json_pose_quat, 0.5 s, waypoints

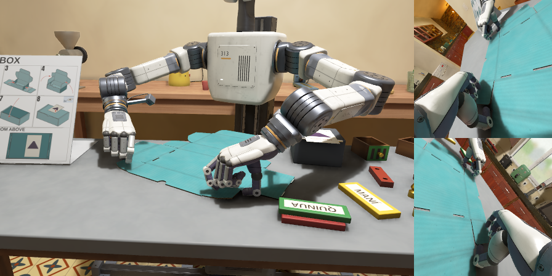R 672 -64 2, 19 9 -98, 56 81 18, 29, tips 16 16 107, 16 77 107, 6 44 75, -10 40 66, -21 39 59. L 683 238 2, 17 -10 -98, -46 87 -17, 29, tips 16 -16 107, 16 -77 107, 6 -43 75, -10 -40 67, -22 -39 60. Base. Camera 1151 444 287, -83 -46 -31, -49 87 1
{"right": {"position": [0.672, -0.064, 0.002], "rotation": [0.076, 0.300, 0.948, 0.069], "gripper": 0.029, "thumb": [0.016, 0.016, 0.107], "index": [0.016, 0.077, 0.107], "middle": [0.006, 0.044, 0.075], "ring": [-0.010, 0.040, 0.066], "little": [-0.021, 0.039, 0.059]}, "left": {"position": [0.683, 0.238, 0.002], "rotation": [0.072, -0.241, 0.965, -0.071], "gripper": 0.029, "thumb": [0.016, -0.016, 0.107], "index": [0.016, -0.077, 0.107], "middle": [0.006, -0.043, 0.075], "ring": [-0.010, -0.040, 0.067], "little": [-0.022, -0.039, 0.060]}, "base": [0.000, 0.000, 0.000]}

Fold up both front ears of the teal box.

{"right": {"position": [0.647, -0.056, 0.002], "rotation": [0.075, 0.311, 0.945, 0.068], "thumb": [0.017, 0.017, 0.106], "index": [0.016, 0.078, 0.107], "ring": [-0.010, 0.040, 0.067]}, "left": {"position": [0.667, 0.237, 0.002], "rotation": [0.072, -0.229, 0.968, -0.073], "index": [0.016, -0.078, 0.107], "ring": [-0.010, -0.041, 0.066], "little": [-0.021, -0.039, 0.059]}}
